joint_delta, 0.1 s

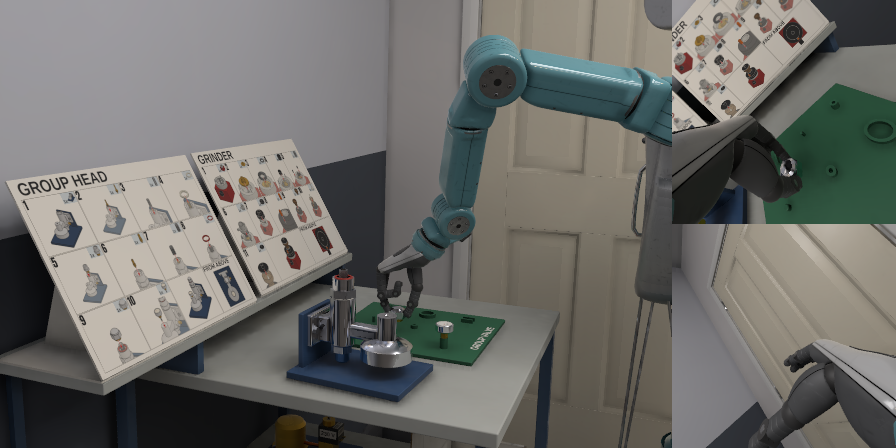R joints -45 14 57 144 59 -8 66, 312 -463 364, 94 33 -1, 32 -89 33, 96, tips 15 -12 123, 21 106 124, 4 106 125. L joints -62 138 10 105 12 -32 138, 487 386 54, 1 0 -100, -97 -25 -1, 13, tips 15 -26 124, 16 -65 125, 6 -44 67. Torso joints 340. Base. Camera -304 1555 485, 62 -76 -19, -78 -63 1

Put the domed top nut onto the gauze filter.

R501499498499501500497500 L589474479538662473411487t501489497i501511497m500500497 B500500500
